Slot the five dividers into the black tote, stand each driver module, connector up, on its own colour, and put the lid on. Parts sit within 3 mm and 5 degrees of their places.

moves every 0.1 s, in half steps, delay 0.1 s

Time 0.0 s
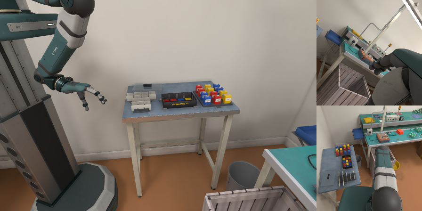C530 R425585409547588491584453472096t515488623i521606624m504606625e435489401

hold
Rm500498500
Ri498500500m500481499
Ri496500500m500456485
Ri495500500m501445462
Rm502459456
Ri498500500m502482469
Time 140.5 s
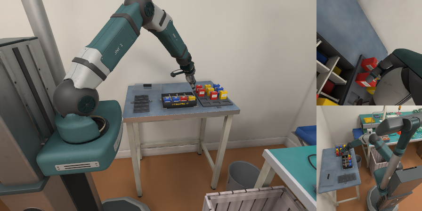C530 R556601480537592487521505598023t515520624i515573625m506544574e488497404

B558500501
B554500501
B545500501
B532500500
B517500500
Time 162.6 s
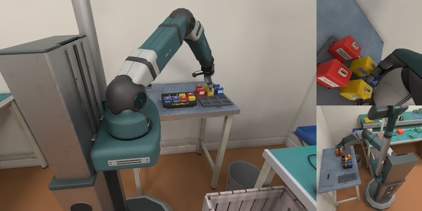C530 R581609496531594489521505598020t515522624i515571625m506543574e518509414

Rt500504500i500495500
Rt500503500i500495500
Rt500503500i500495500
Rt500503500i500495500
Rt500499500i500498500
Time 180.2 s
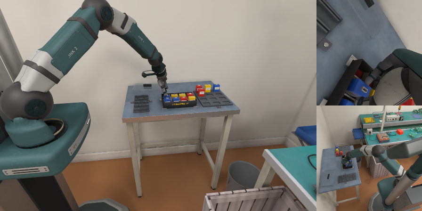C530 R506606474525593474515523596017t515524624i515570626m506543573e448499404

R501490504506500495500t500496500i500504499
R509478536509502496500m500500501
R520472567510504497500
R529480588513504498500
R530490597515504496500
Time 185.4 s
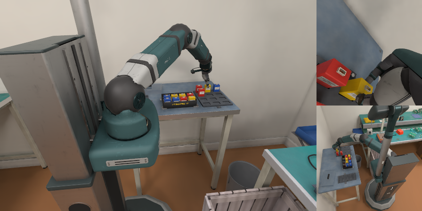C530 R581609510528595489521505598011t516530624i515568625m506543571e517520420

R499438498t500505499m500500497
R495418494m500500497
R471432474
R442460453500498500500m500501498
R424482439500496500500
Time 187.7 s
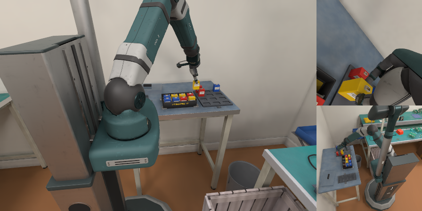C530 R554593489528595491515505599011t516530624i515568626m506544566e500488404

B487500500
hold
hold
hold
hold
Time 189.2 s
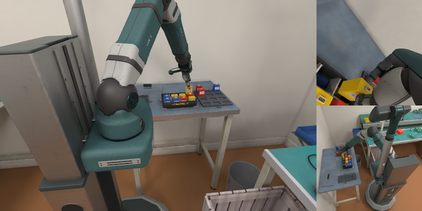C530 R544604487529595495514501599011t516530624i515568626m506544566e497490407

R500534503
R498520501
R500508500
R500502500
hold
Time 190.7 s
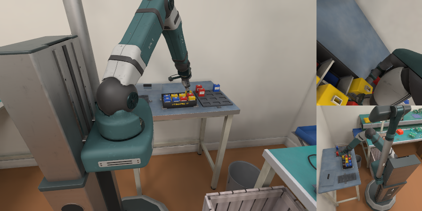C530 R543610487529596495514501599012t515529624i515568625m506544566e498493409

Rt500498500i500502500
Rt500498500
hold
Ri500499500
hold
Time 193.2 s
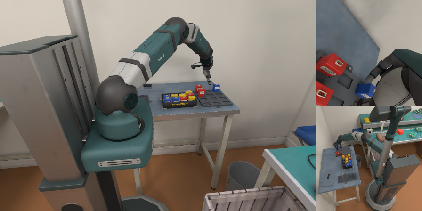C530 R585601506530594486520508598023t515520624i515574626m506543574e515521418

R567500530504500492500
R555500524504500492500
R531500512
R511500504
hold
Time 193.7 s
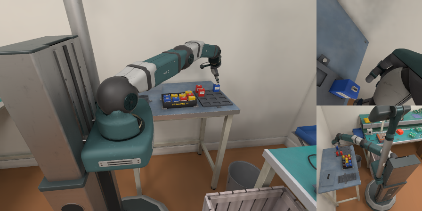C530 R596601511534593488521505598023t515520624i515574626m506543574e520541420

hold
R500520500
R498538501
R498542501
R500532500
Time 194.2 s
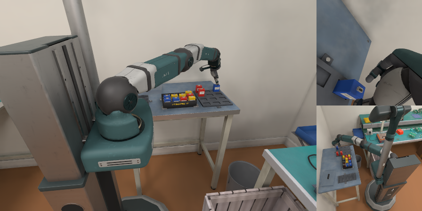C530 R596608511534593488521505598023t515520624i515574626m506543574e520544420

R500516500
R500506500
hold
Rt500505500i500495500
hold
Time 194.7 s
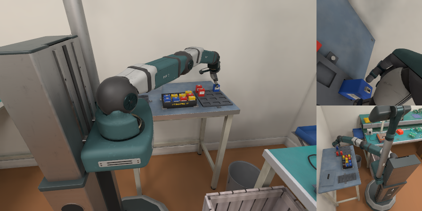C530 R596610511534593488521505598022t515521624i515573626m506543574e520546420

Rt500505500i500494500
Rt500504500i500494500
Rt500504500i500494500
Rt500504500i500496500
Rt500503499i500496498
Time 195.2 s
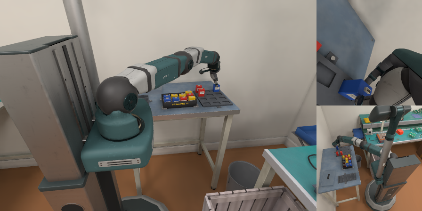C530 R596610511534593488521505598013t515527625i515566626m506543574e520546420

Rt501506498i501493497m500500497
R500498500i501493498
R500488500t500507499i501493499m500500497
R500472500m500500497
R499448498m500500497
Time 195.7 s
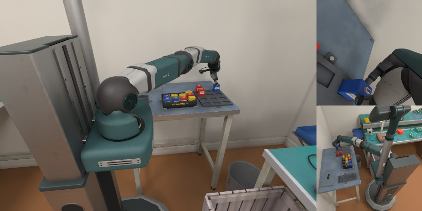C530 R596607511534593488521505598012t516527624i515565626m506543570e520544420

R496432495m500500497
R483432488500500500500
R465448476m500500497
R443468460500498500500
R429488448500496500500
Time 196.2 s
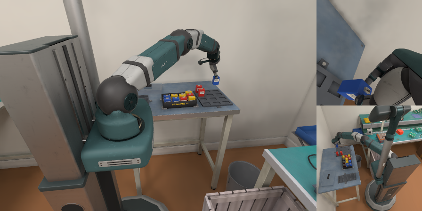C530 R587593505535593489520504598012t515527624i515565626m507543566e516518416

R421498442500496500500m500501499
R420502443498496501500
R421504444498496501500
R425504446498496501500
R448502464
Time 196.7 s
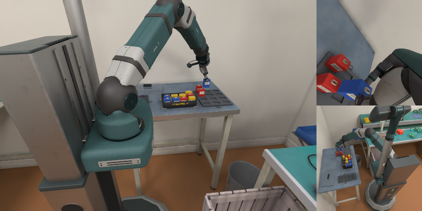C530 R569593491536593491516503599013t515527624i515565626m507544565e505495406

R479502486497498502500
R497504500
hold
hold
B493500500
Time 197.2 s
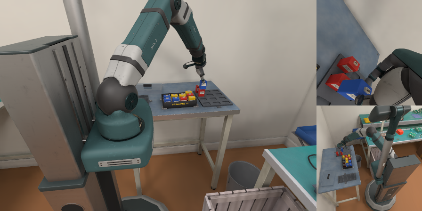C530 R566593490535593490515505599013t515527624i515565626m507544565e503493406

B480500500
B464500501
B452500501
B445500501
B443500501
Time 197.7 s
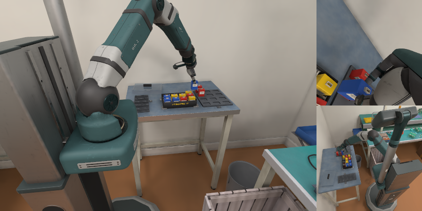C530 R543593488535593490515505599013t515527624i515565626m507544565e484493405

B444500501
B451500501
B462500501
B477500500
B491500500
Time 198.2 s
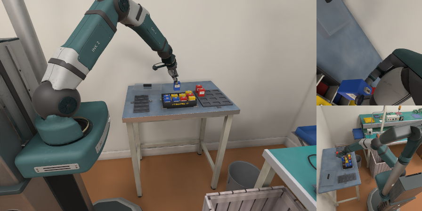C530 R522593487535593490515505599013t515527624i515565626m507544565e461493403

hold
hold
hold
R526502498499502498500
R552506496499504498500
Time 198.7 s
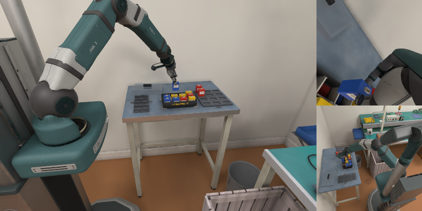C530 R524593487536593490515505599013t515527624i515565626m507544565e461494403

R545516496500504500500
R523522498
R509534498
R504546499500500500500
R501552502
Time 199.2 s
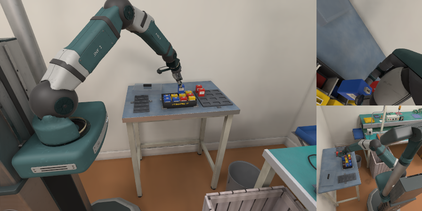C530 R531601487535593488517506598013t515527624i515565626m507544565e466500406

R500550503
R500536503
R500522500
R499510498
hold
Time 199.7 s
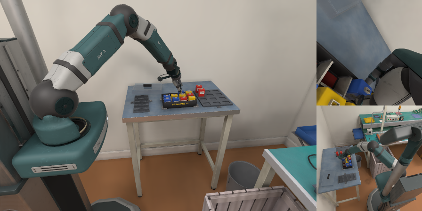C530 R531610487535593489517505598013t515527624i515565626m507544565e468505409

R500500500
hold
Rt500505499i501495499
Rt500502500i500498500
Rt500499500i500501500
Rt500497500i500503500
Rt500497500
hold
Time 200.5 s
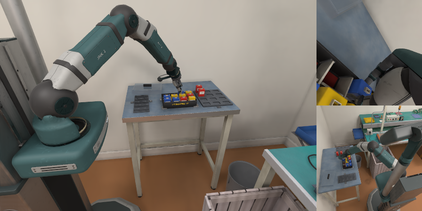C530 R531610487535593489517505598016t515525625i516568626m507544565e468505409

hold
hold
hold
hold
R500498500498500501500
R497494502490500507500
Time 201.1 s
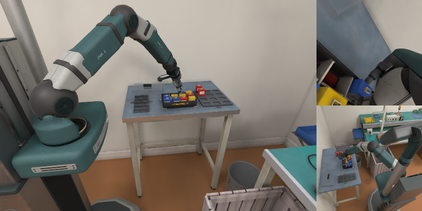C530 R531609487535593488517506598018t515524625i516569626m507544565e468505409

R492488503482500513500
R495480504479500516500i500501500m500500501
R501478502479500516500t500501500m500499505
R502488496487500510500m500499507
R502500493i500499500m500500506
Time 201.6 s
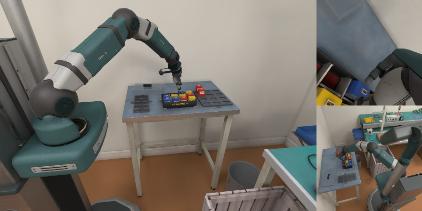C530 R530606487524594474515522596018t515524625i516570626m507544568e469508410

R501504492498502501500m500500504
R501502492500502500500
R499496496503500498500m500500502
R496488501506500495500t500496499i499505499
R482478509511502494500
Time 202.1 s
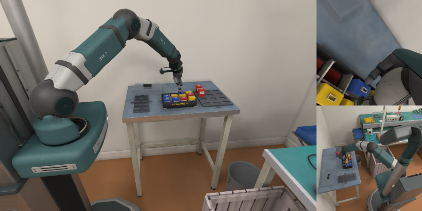C530 R530605486525594475516521596017t515524624i515570626m507543574e468506409

R465472516515504496500t500496500
R451476522520506497500i500501500
R450488520520506497500
R468496514514504499500
R488500507
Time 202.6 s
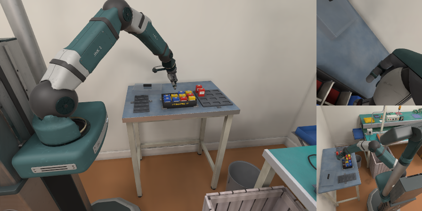C530 R520601491527596488521506598023t515520624i515573625m507543574e462499407

R497500502
hold
hold
hold
B503500500
B513500500
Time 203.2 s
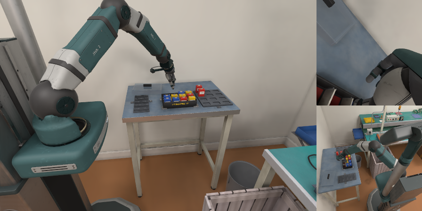C530 R520601491527596489521505598023t515520624i515573625m507543574e462499408

B528500500
B542500500
B552500500
B558500500
B560500501
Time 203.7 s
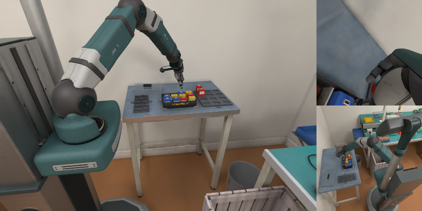C530 R542601493527596489521505598023t515520624i515573625m507543574e485499409

B558500501
B551500500
B541500500
B528500500
B514500500
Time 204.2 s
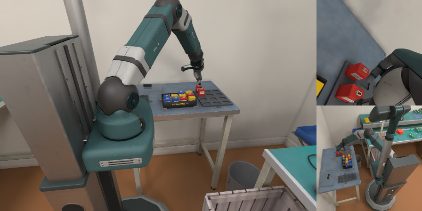C530 R566601495527596489521505598023t515520624i515573625m507543574e509499411

hold
hold
hold
hold
R494520499
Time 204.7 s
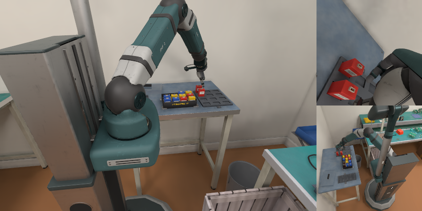C530 R568601495527596489521505598023t515520624i515573625m507543574e510499411

R489540498
R492544499
R497534500
R497516500
R497506500
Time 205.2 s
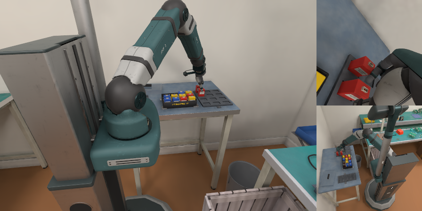C530 R566609495526596489521505598023t515520624i515573625m507543574e511502413

hold
Rt500506500i500496500
hold
Rt500506500i500496500
Rt500505500i500496500
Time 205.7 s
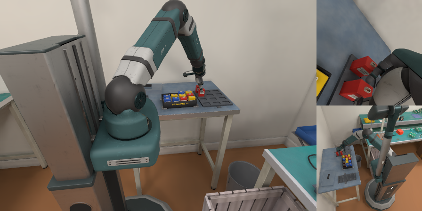C530 R566610495526596489521505598017t515525624i515570625m507543574e511502414

Rt500504500i500496500
Rt500504500i500496500
Rt500502499i500498499
Rt500506498i501495498m500500498
R502498499i501494498m500500497
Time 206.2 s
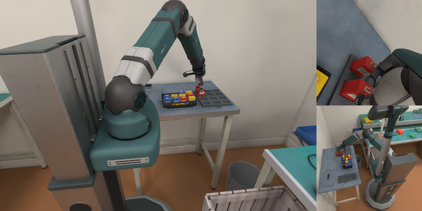C530 R566610495526596489521505598012t515528624i515567625m507544574e511502414

R502486499i501494499m500500497
R500472500m500500497
R500450500m500500497
R496432498m500500497
R478432491500498500500m500500497
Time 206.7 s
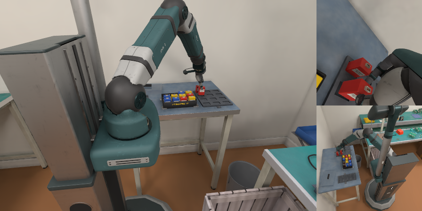C530 R566602495527596489521505598012t515529624i516567625m507544569e509497410

R457446482500496500500
R435470474500494500500m500500497
R427490470500492500500
R450500480
R481500494498498501500
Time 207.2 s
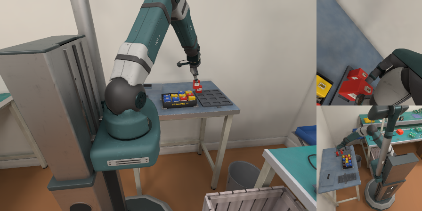C530 R552593489528596492515504599012t515529624i516567625m507544565e501487404

hold
R498500501
R499500498 B499500500
B491500500
B477500500
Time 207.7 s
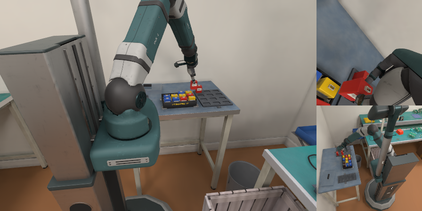C530 R551593489527596491515505599012t515529624i516567625m507544565e499487404

B462500500
B452500500
B446500499
B446500499
B453500499
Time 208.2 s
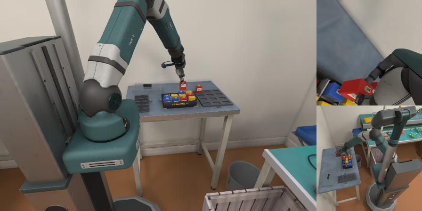C530 R525593487527596491515505599012t515529624i516567625m507544565e475487402

B465500499
B480500500
hold
hold
hold
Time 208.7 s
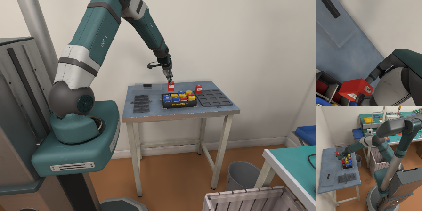C530 R515593486527596491515505599012t515529624i516567625m507544565e465487401

hold
hold
hold
hold
hold
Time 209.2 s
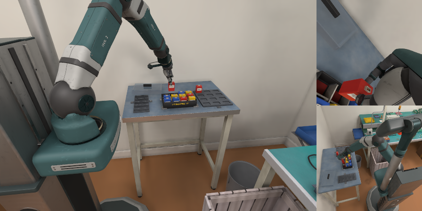C530 R516593486527596491515505599012t515529624i516567625m507544565e465487401

R513508498503502498500
R524516495505504496500
R519524496
R508528497
R502540499
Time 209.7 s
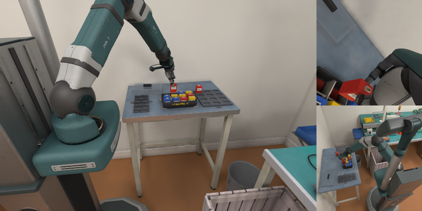C530 R519597486528596492517503598012t515529624i516567625m507544565e467489403

R500548500
R500548503
R500540503
R500528503
R500518500
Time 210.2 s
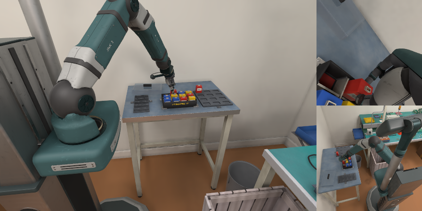C530 R519609486528596492517503598012t515529624i516567625m507544565e470495407

hold
R499502498
hold
hold
Rt501502500i500497500
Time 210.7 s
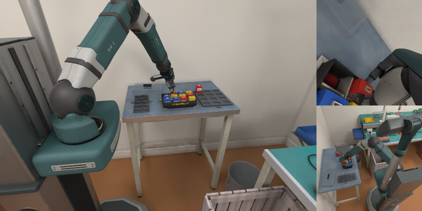C530 R519610486528596493517503598012t515529624i515567625m507544565e470495408

Rt501500500i501500500
Rt500499500i500501500
hold
R498496501495500504500
R496490505486500508500
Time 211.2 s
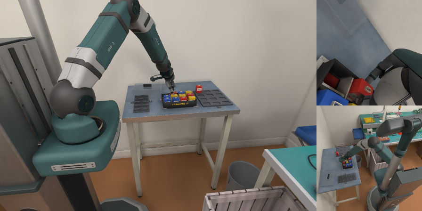C530 R519609486526596490517506598014t515527624i515569625m507544565e470495408

R495484506480498513500
R499480506476500515500i500499500
R503482500481500512500t500499500m500500501
R501494494489500506500t500498500m500500505
R501502492m500500506
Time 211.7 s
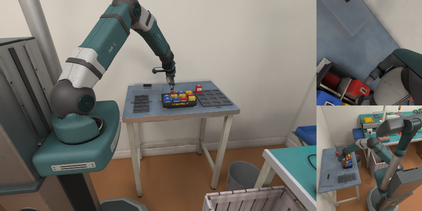C530 R518606486518595476515522596014t515527624i515568625m507543566e471497409

R501504492500502500500t500498500i500501500m500500506
R501500494502502499500m500499503
R499494498505500496500m499500502
R507484512509500496500t500495500i500506500
R520474533509502496500i500505500m500501501
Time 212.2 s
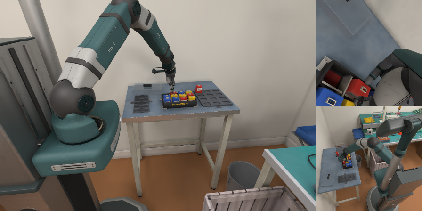C530 R519605486520596479516518597017t515524624i516570625m506543572e470496408

R533474550509504496500m500500501
R541486562512504496500m500500501
R543494568512504496500m500500501
R544496569514504495500
R535498554511502494500
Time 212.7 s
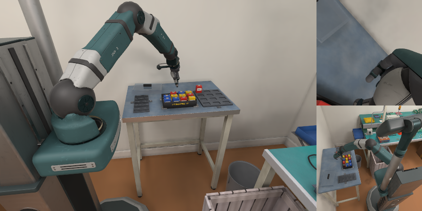C530 R529601503522597487520508598023t515520624i515574625m506543574e474505414

R516498525
hold
hold
hold
B504500500
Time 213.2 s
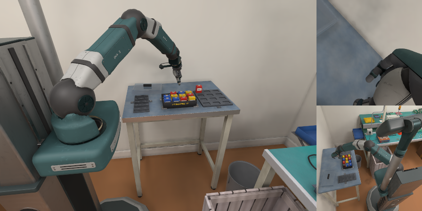C530 R531601506524597489521506598023t515520624i515574625m506543574e475508415

R500500500 B515500500
B531500500
B545500499
B553500499
B554500499
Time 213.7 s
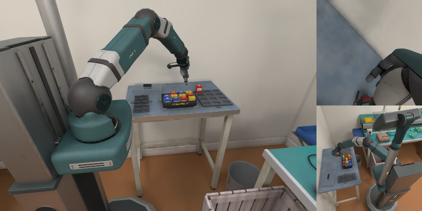C530 R549601507524597490521505598023t515520624i515574625m506543574e493508416

B549500499
B538500499
B523500500
hold
hold
